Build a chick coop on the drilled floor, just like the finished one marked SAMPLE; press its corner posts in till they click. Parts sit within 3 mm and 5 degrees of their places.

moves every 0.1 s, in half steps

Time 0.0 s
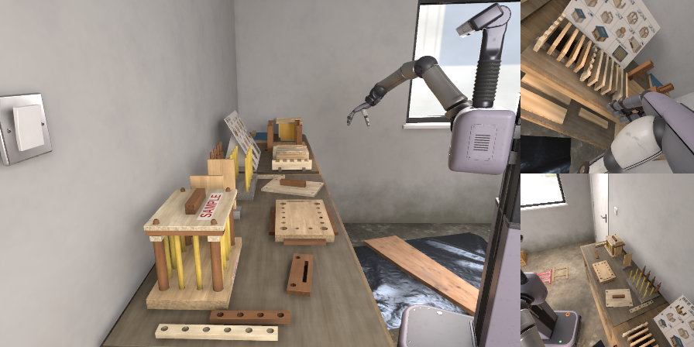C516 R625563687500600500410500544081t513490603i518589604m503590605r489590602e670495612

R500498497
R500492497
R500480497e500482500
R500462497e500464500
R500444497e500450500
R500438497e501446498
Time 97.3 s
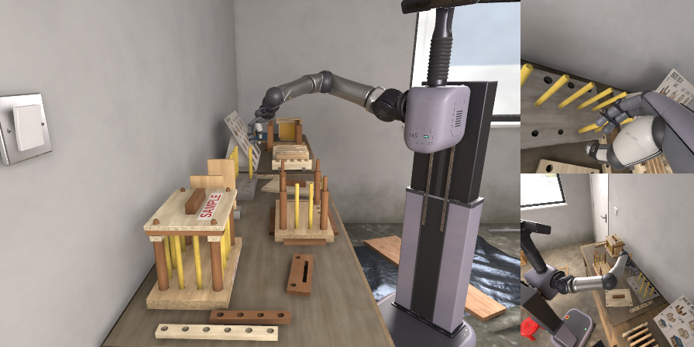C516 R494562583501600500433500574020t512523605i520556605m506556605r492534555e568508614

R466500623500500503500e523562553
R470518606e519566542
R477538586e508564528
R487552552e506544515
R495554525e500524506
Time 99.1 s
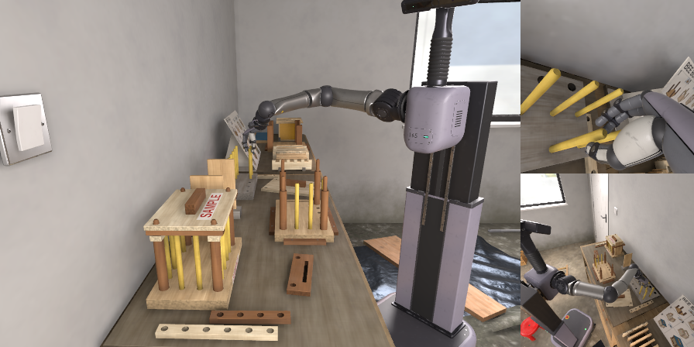C516 R487576605500600500433500574020t512523605i520556605m506556605r492534555e571522622

hold
Rt500505500i500497500m500497500
Ri500496500m500496500
Rt500505500
Rt500505500i500496500m500496500
Rt500505500i500496500m500496500
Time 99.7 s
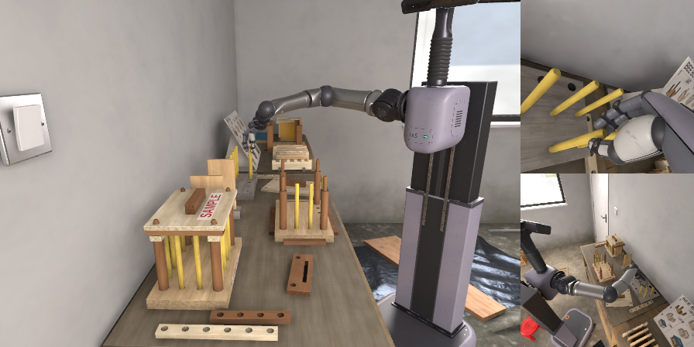C516 R487576605500600500433500574009t512529605i520551605m506551605r492534555e571522622

Rt500505500i500496500m500496500
Rt500500499i500495500m499496500
Rt500504499i500499500m499499500
R503496500r500500499
R503478500r500500498
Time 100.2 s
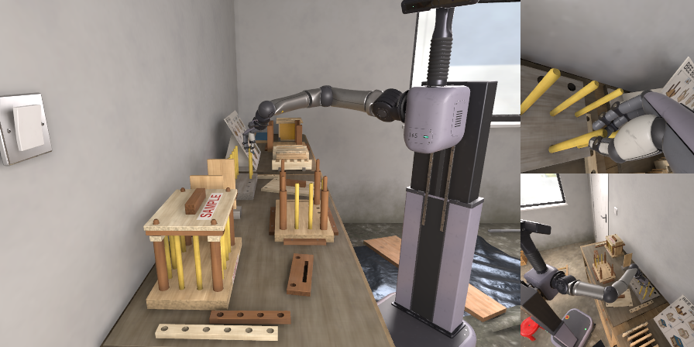C516 R487575606500600500433500574006t512531605i520549606m505550605r492534555e571522622

R503454497
R505426491
R511410481
R523412457500498500500e503488500
R540428431500496500500e500488497
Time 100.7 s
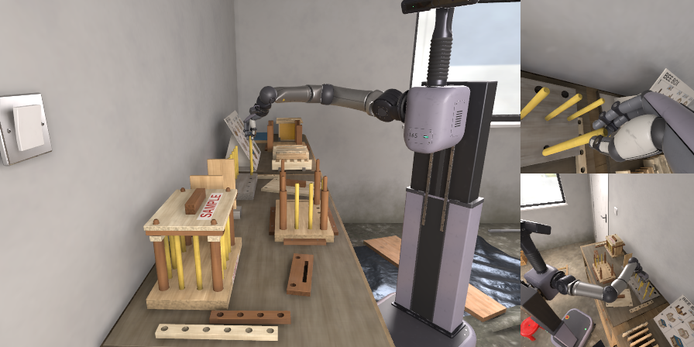C516 R488562603499600500433500574006t513531605i520550606m505550606r492534553e571520623

R552458408501494498500e497490495
R559482393501492498500e493482489
R563498386501492498500e490476484
R564504384500492500500e487466476
R564506384500492500500e483460467
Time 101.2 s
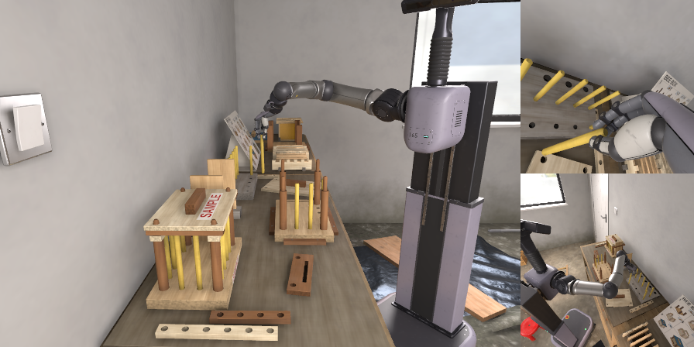C516 R502557578499600501428499570006t513531605i520550606m505550606r492534553e570516620

R566506382498492499500e482446456
R566506382498490499500e481440448
R566506385498492499500e479444441
R566506385498492499500
R566506385498492499500t500502499i499498499r500501499
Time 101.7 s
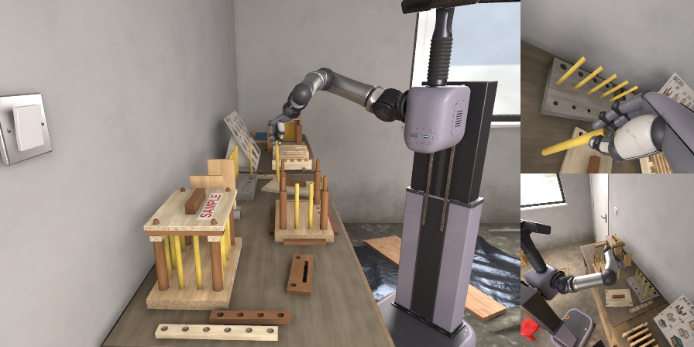C516 R516558553499600500424499565006t513531605i520550606m505550606r492534553e565504608

R564504384500490500500
R564504384500490500500
R566504382500492500500
R566506382498492499500
R564506384498492499500
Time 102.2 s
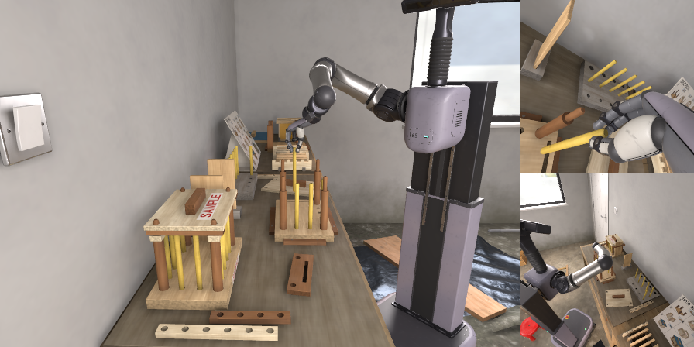C516 R529560528499600501420499560006t512531604i520549605m505550606r492535552e562495588

R564506384498492499500
R566504385498492499500
R564508387500492500500
R558518397500492500500
R551532412e506518413
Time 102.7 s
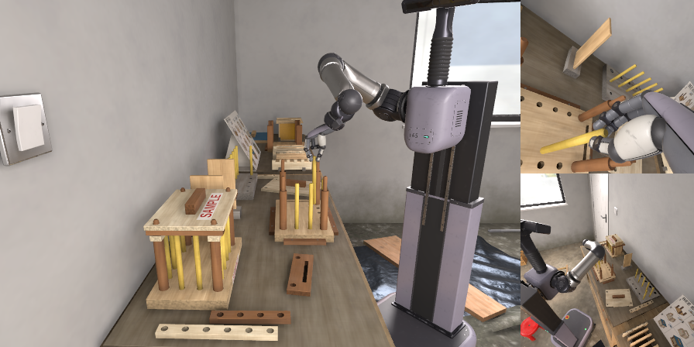C516 R543562505500600501417499555006t512531604i520549605m505550606r492535552e563492564

R535542440498496499500
R519546469
R508534488
hold
hold
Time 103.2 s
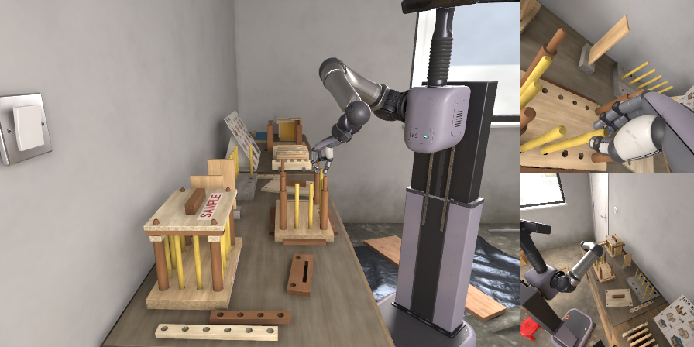C516 R546570499500600500416500555006t512531604i520549605m505550606r492535552e563497555

hold
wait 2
R504500498506500502500
R505500497512500505500
R505500497512500505500
hold
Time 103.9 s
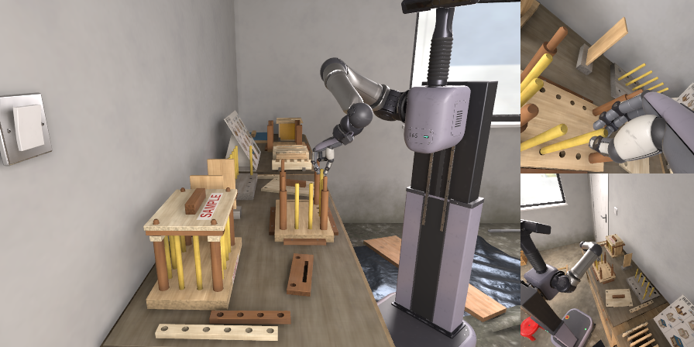C516 R546570499498600505416496554006t512531604i520549605m505550606r492535552e564497553

hold
hold
hold
R503498500
R504498501
hold
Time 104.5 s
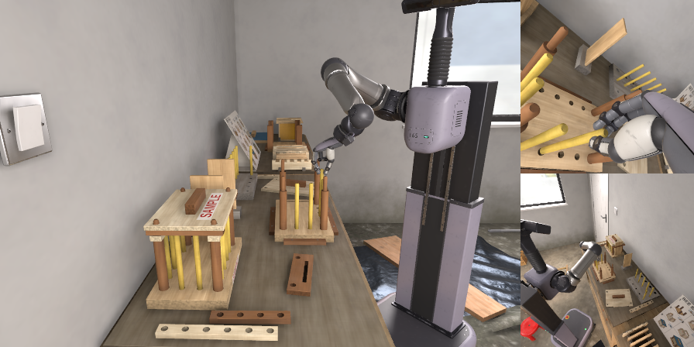C516 R546570499498600506416495554006t512531604i520549605m505550606r492535552e564497552

hold
hold
hold
R501500498503500500500
R501500496
R501506496
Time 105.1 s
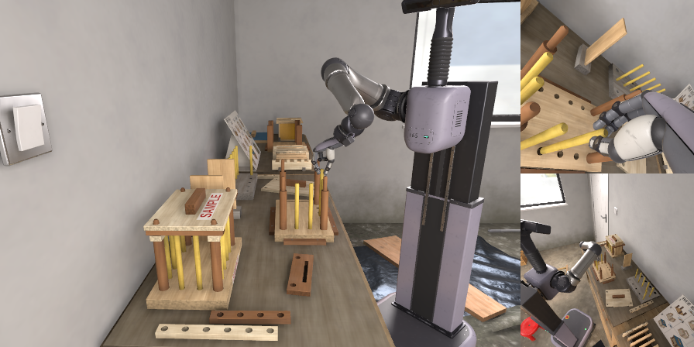C516 R546570499498600507416495554006t512531604i520549605m505550606r492535552e564497552

R503510497
R503518500
R503520500
R503520500
R503516500
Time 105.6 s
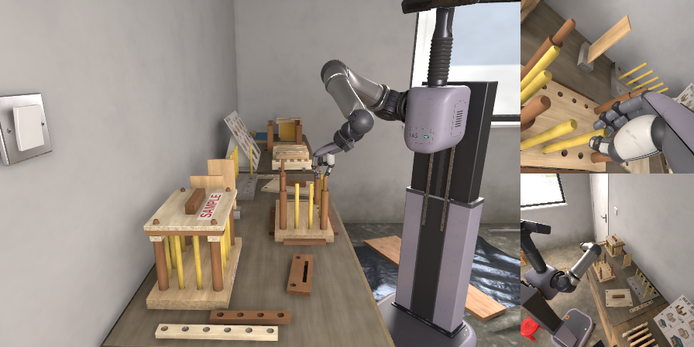C516 R546574498498600507416495554006t512531604i520549605m505550606r492535552e563499550

R503510500
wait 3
Rt500501500i500499500
Rt500499500i500500501m500500501
Rt500498500i500502500m500502500
Rt500497500i500503500m500503500
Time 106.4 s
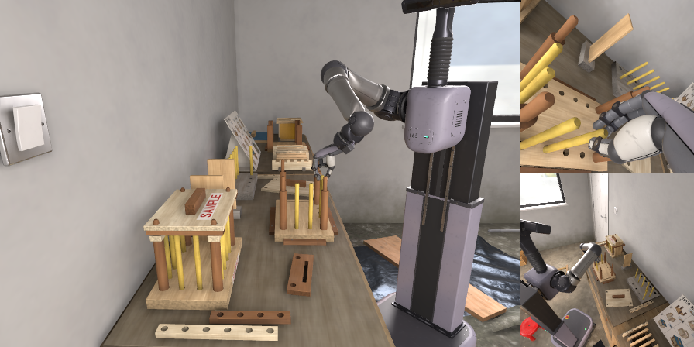C516 R546575498498600507416495554009t512529605i520550606m505551606r492535552e563499550

Rt500496500i500504499m500504499
Rt500496500i500503500r500500501
Rm500501500r500499502
hold
Rr500499502
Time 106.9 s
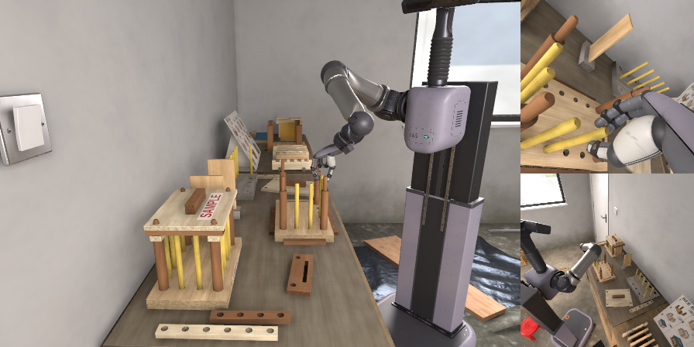C516 R546575498498600507416495554016t512525605i520554605m505554605r492534554e563499550

Rr500500501
Rr500500501
hold
hold
hold
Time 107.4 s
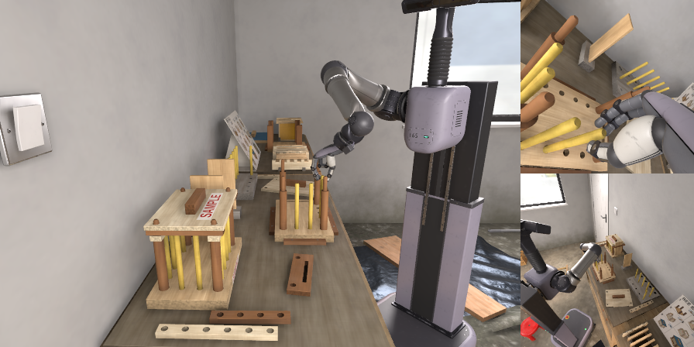C516 R546575498498600507416495554016t512525605i520554605m505554605r492534555e563499550

hold
hold
hold
R501488498t500498500i500502500m500502500
R500474500
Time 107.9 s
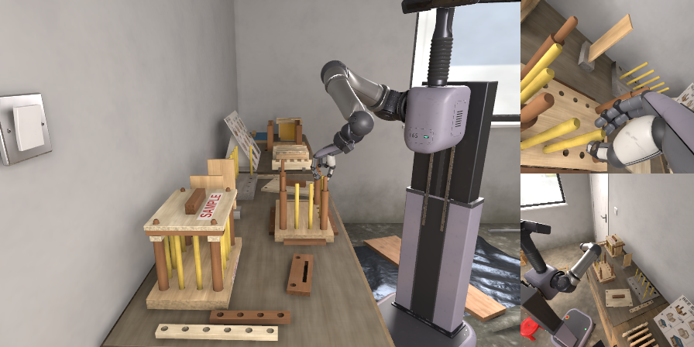C516 R546574498498600507416495554018t512524605i520554605m505555605r492534555e563499550

R500458503
R498448509
R488446532500502500500
R474450559500506500500
R461466590498510499500
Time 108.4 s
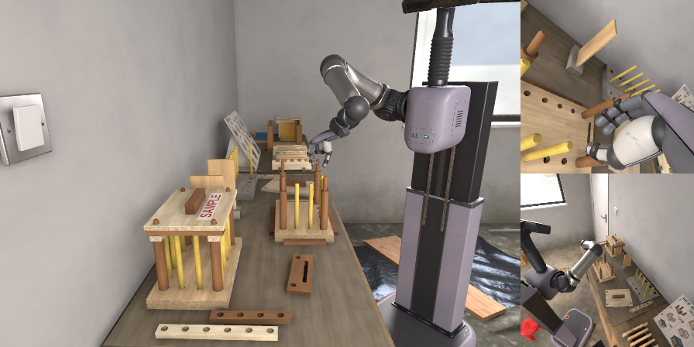C516 R543564505498600507417495556020t512523605i520556605m505556605r492534555e564494557

R449482609498512499500
R445494621498514499500
R443498622500516500500
R443498622500516500500
R443498622500516500500
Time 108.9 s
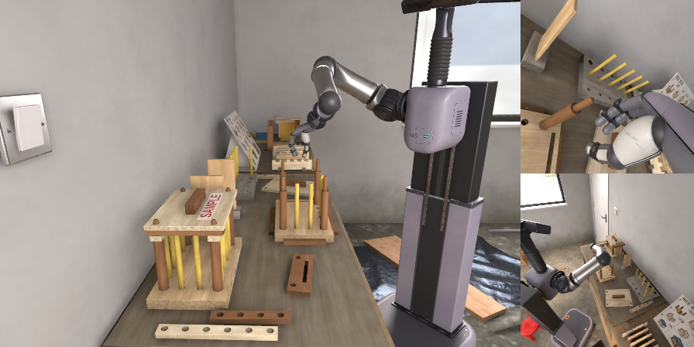C516 R530563531500600505424496565020t512523605i520556605m505556606r492534555e561494581

R445498624497516500500e508532611
R445496624497516500500e513538608
R445496624499516502500e517544604
R443496622500516500500
R443498622500518500500
